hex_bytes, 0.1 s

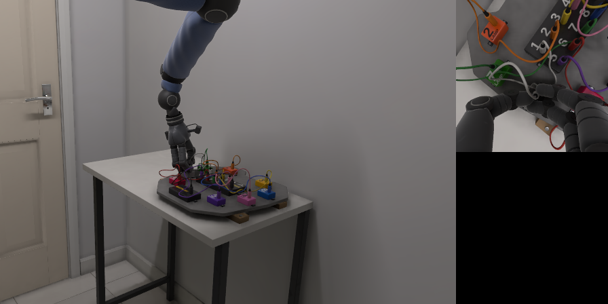R -113 458 1394, 28 96 7, -24 14 -96, 0, tips 0 -9 157, 15 16 161, -15 2 158. Base. Camera 1335, 2 27 96, 100 -6 0

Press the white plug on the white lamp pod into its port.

800800800800800800E988007E580280080D8068008198048017FE7FE
